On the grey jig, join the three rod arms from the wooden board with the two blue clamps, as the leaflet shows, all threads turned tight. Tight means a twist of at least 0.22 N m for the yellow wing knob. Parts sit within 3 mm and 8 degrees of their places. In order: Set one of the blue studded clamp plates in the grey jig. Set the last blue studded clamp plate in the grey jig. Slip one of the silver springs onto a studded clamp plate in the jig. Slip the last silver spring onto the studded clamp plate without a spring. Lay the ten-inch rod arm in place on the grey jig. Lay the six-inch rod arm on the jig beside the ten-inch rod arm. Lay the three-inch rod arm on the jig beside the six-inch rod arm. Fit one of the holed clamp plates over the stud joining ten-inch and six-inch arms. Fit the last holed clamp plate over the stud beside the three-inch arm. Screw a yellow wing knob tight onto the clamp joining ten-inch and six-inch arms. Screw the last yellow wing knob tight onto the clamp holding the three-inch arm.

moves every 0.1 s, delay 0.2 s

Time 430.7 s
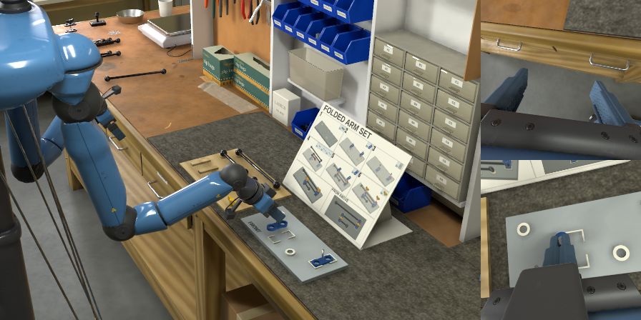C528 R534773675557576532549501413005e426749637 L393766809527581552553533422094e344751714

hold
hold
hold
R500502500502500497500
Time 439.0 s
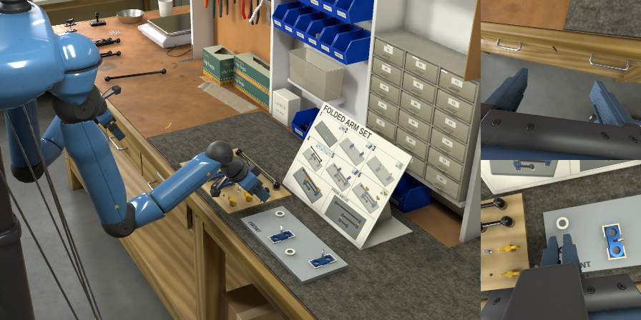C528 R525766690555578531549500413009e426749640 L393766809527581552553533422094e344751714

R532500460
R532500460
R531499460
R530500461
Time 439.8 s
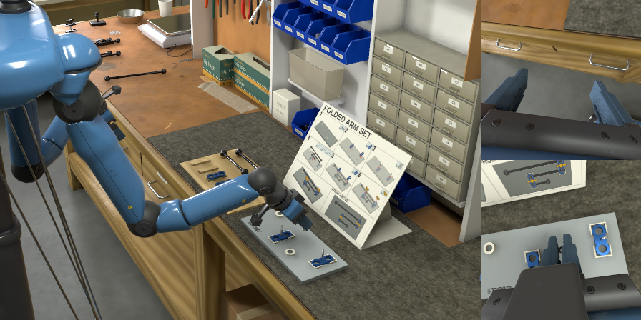C528 R553766655555578531549500413009e445743633 L393766809527581552553533422094e344751714

R515506480
R508507489
R503504495
hold
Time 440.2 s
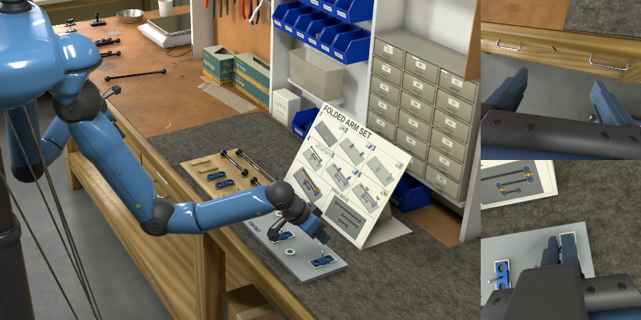C528 R561769644555578531549500413009e451740630 L393766809527581552553533422094e344751714

hold
R500500501
R500501500501500500500
R500503500
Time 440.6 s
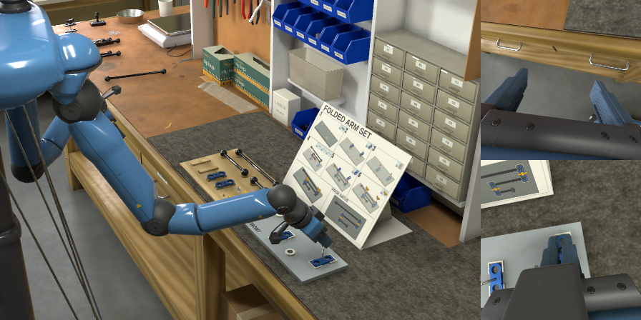C528 R562769644555577531549500413009e451740630 L393766809527581552553533422094e344751714

R500505500
R500505500
R500505500
hold
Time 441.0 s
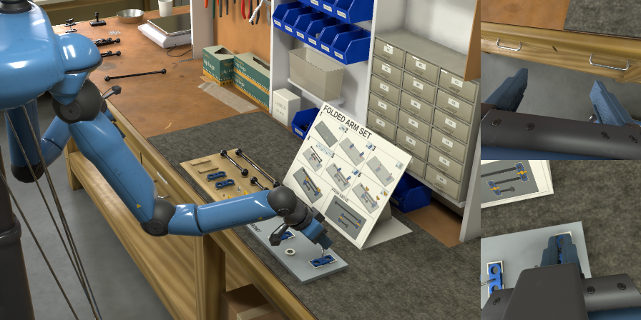C528 R562771644555577531549500413009e451740630 L393766809527581552553533422094e344751714

hold
hold
R499504500
R499509500
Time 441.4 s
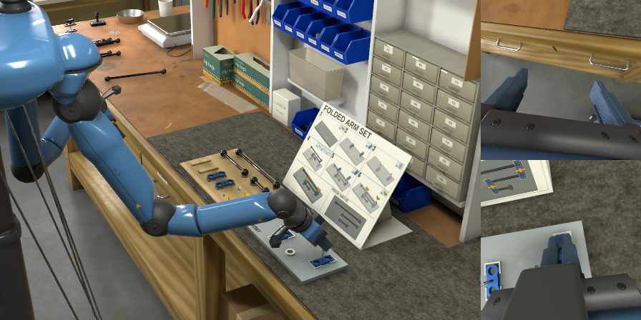C528 R562772644555577531549500413009e451740630 L393766809527581552553533422094e344751714

R500513500
R500515500
R500514500
R500509500
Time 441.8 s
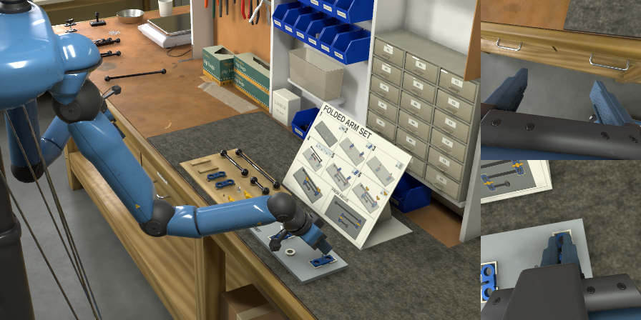C528 R562777644555577531549500413009e450741630 L393766809527581552553533422094e344751714

R499504500
R499501500
hold
hold
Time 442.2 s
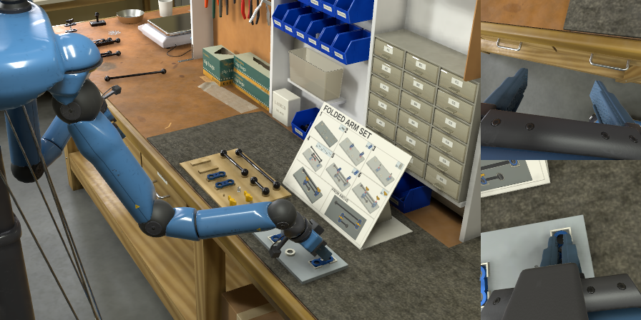C528 R562780644555577531549500413009e450741630 L393766809527581552553533422094e344751714

R500500500500500500513
hold
hold
hold
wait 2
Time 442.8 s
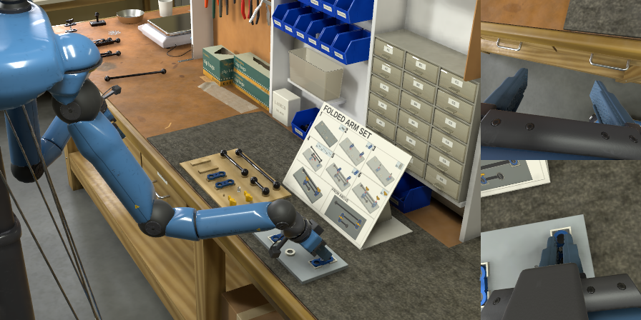C528 R562780644555577531549500413019e450741630 L393766809527581552553533422094e344751714

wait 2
R496494498
R493489496500500500504
R491485494
R490482496
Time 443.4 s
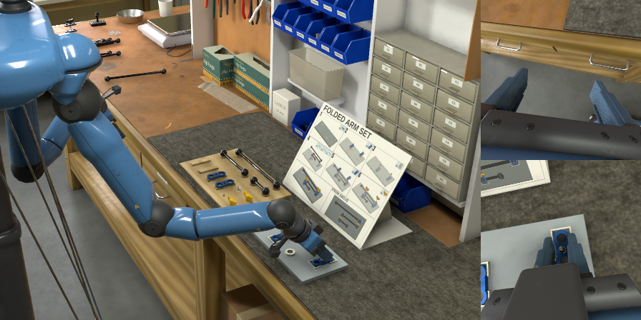C528 R561779643555577531549500413022e448742630 L393766809527581552553533422094e344751714

R490486506
R488491517
R483494530
R477496540
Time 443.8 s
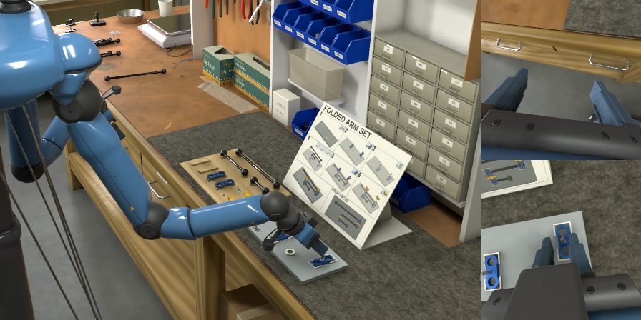C528 R556773644555577531549500413026e445743630 L393766809527581552553533422094e344751714

R473498545
R471499547500500501500
R471499548
R472500547
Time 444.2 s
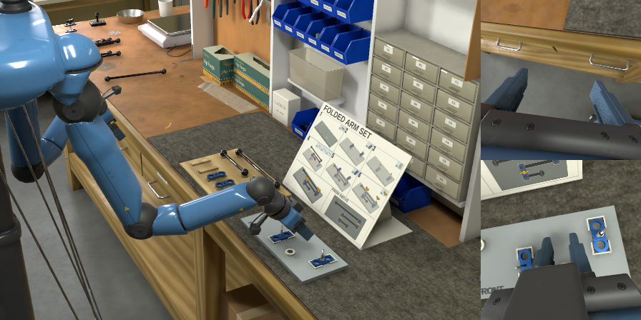C528 R548771659555577531549500413026e438746635 L393766809527581552553533422094e344751714

R472500547
R472500548
R472500548
R472500547
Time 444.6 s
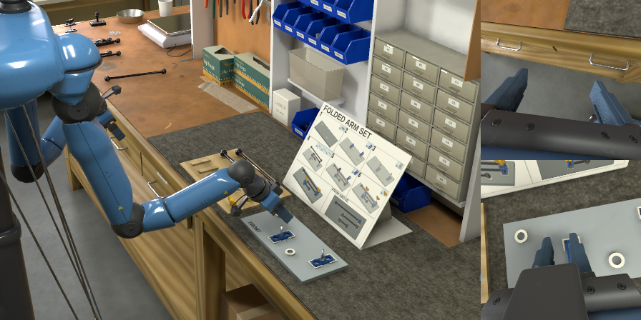C528 R533771683555578531548500413026e428749640 L393766809527581552553533422094e344751714

R471500547
R471500547
R472500546
R473501545499499501500
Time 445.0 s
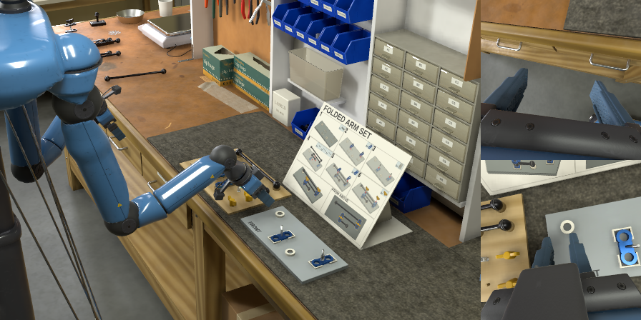C528 R520771704555578531548500413026e425749644 L393766809527581552553533422094e344751714

R475502543
R476503541
R477507538
R480509533501500500500
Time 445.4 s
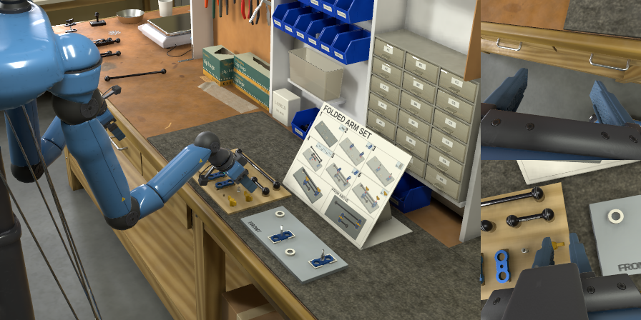C528 R509772724554578530549500413026e424748651 L393766809527581552553533422094e344751714

R487511522
R493511511
R498507504
hold
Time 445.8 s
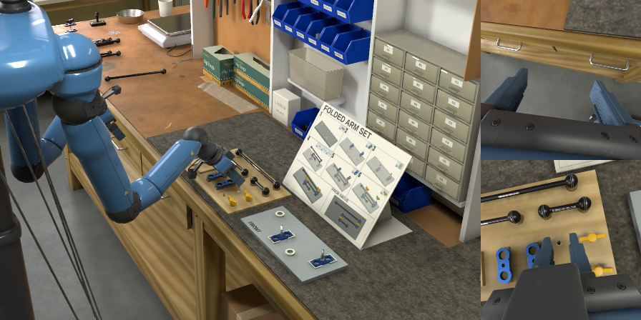C528 R501776736554578530549500413026e424747655 L393766809527581552553533422094e344751714

hold
hold
R501503501
R503507502
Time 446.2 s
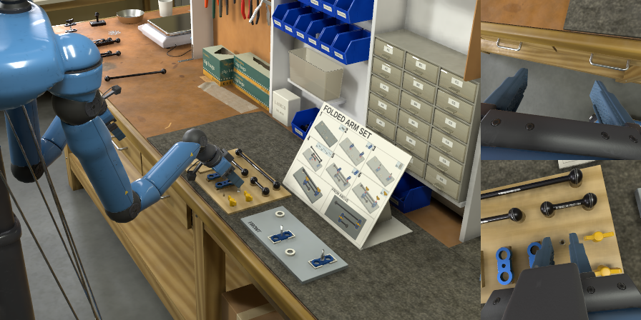C528 R501777737554578531549500413026e424747655 L393766809527581552553533422094e344751714

R506510503
R507512503
R505510502
R503506501
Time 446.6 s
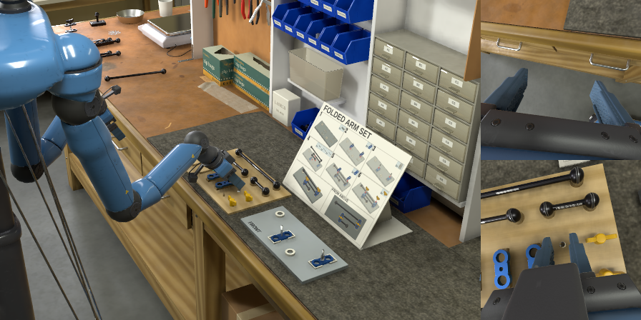C528 R503781738554578531549500413026e425746656 L393766809527581552553533422094e344751714

R501502501
hold
hold
R500500500499500500474
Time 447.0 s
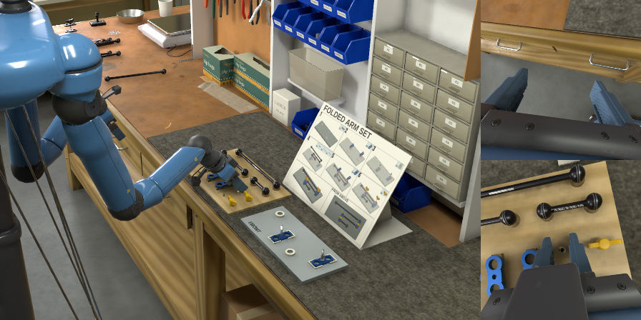C528 R504783738554578531549500413026e425746656 L393766809527581552553533422094e344751714

hold
R500500500500500500500
hold
hold
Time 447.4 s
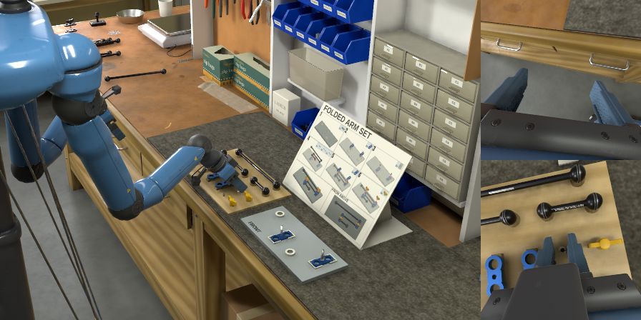C528 R504783738554578530549500413010e426746656 L393766809527581552553533422094e344751714

hold
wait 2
R500493500
R500485499
R502474496
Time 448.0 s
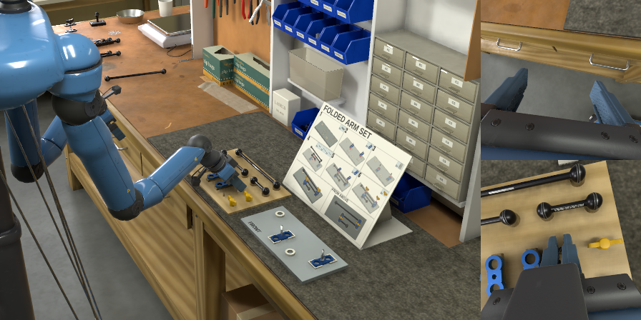C528 R504783738554578530549500413009e426746656 L393766809527581552553533422094e344751714

R505468489
R512470475
R518476462
R522484454
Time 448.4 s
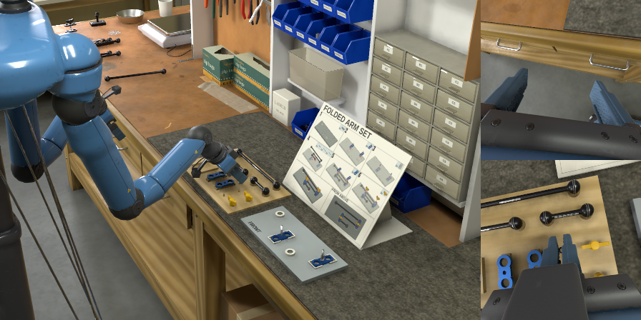C528 R506771735554578531549500413009e427746655 L393766809527581552553533422094e344751714

R523491450
R523496449
R523499449
R523500450
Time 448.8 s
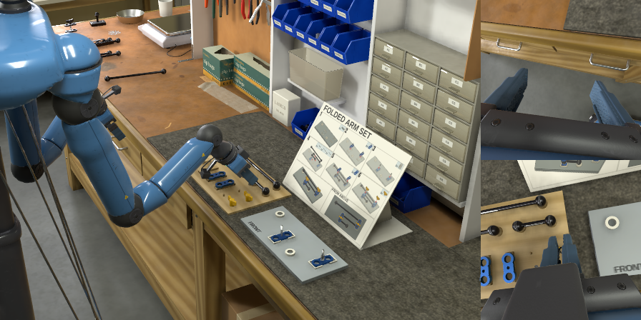C528 R516765714554578531549500413009e427748647 L393766809527581552553533422094e344751714

R523500451
R522501453
R521502455
R520504458
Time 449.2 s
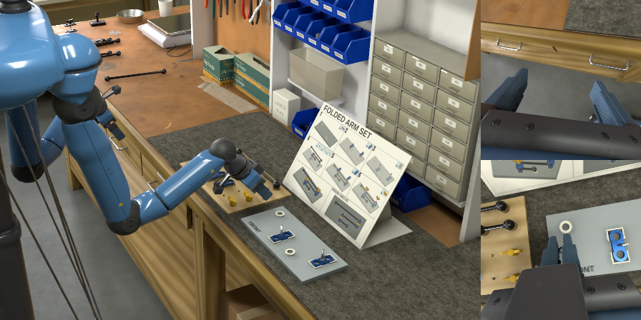C528 R526765692554578531549500413009e427749641 L393766809527581552553533422094e344751714

R517505464
R512507475
R507507485
R503505493
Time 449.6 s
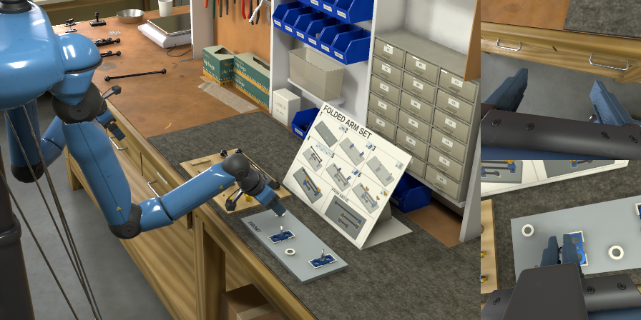C528 R533767676554578531549500413009e429749638 L393766809527581552553533422094e344751714

hold
hold
hold
R500502501
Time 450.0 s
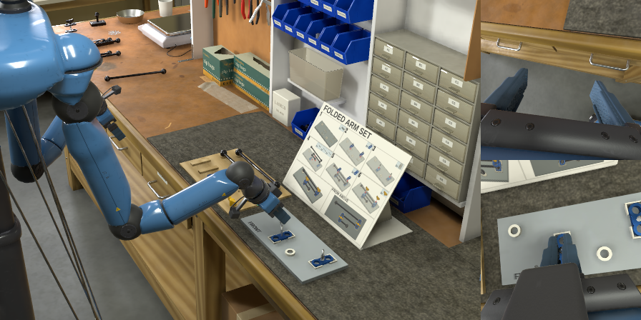C528 R535769672554578530549500413009e429749637 L393766809527581552553533422094e344751714

R501505501
R501506501
R500505500
R499503500
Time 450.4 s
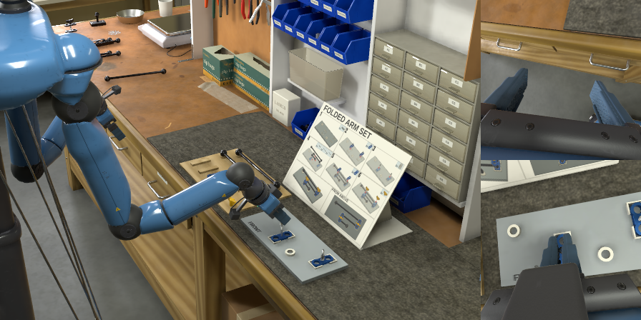C528 R535771673554578530549500413009e429749637 L393766809527581552553533422094e344751714

hold
hold
hold
R500504500
R500509500
